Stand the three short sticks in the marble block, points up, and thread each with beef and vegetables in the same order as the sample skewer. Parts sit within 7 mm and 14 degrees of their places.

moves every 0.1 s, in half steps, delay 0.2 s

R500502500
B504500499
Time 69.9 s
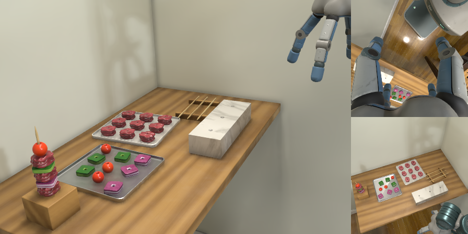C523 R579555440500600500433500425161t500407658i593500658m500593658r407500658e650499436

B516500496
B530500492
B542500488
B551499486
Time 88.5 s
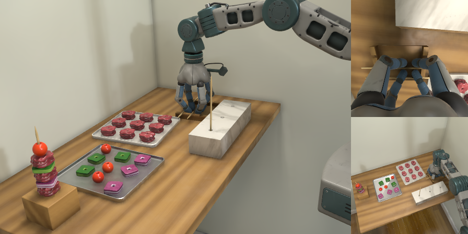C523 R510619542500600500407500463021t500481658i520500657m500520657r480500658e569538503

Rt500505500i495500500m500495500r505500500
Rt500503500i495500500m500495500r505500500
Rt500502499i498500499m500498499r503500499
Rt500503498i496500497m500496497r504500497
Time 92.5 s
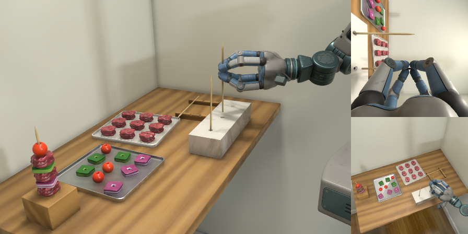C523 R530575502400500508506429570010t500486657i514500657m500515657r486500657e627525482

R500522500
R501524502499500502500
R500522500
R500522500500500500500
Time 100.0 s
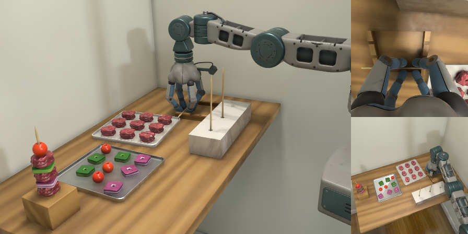C523 R503618545500600500407500463026t500478658i522500657m500522657r478500657e564563508

Rt500505500i495500500m500496500r505500500
hold
Rt500505500i495500500m500496500r505500500
Rt500505500i495500500m500496500r505500500
Rt500505500i495500500m500496500r505500500
Rt500505500i495500500m500496500r505500500
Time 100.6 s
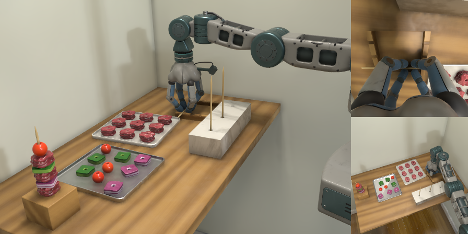C523 R503618545500600500407500463017t500483658i517500658m500518657r483500657e564563508

Rt500500499i499500500m500495501r500500499
Rt500503498i497500498m500498499r504500498
Rt500504498i495500497m500497498r506500497
hold
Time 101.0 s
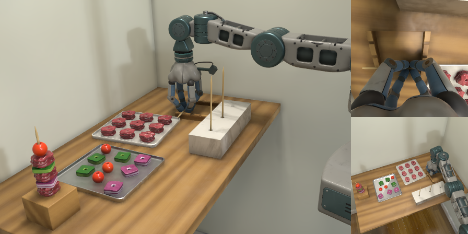C523 R503618545500600500407500463011t500485658i515500658m500515658r485500658e564563508

Ri496500498m500497498r505500498
hold
hold
R501486498
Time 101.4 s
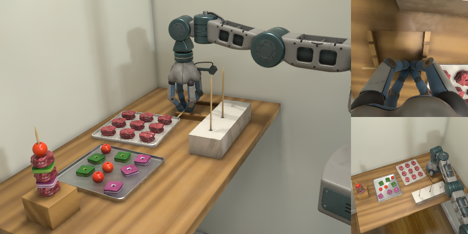C523 R503618545500600500407500463010t500486658i514500657m500515657r486500658e564563508

R507460496501502502500
R513448493503508510500e533414483
R518456491503518520500e565408479
R522466488505524526500e579430477
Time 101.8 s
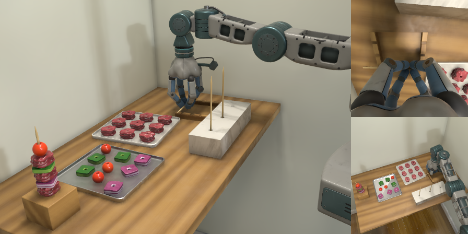C523 R504612545497600501406498465010t500486658i514500657m500515657r486500658e567554507

R524472488503526528500e585456476
R525474485501524529500e586472473
R525474483500524531500
R525478483498524532500
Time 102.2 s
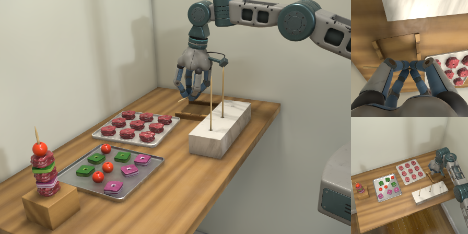C523 R508604542479597506404480482010t500486658i514500657m500515657r486500658e584543501

R525476483496524532500
R525476485495524530500
R525476485495522530500
R525478485494522531500
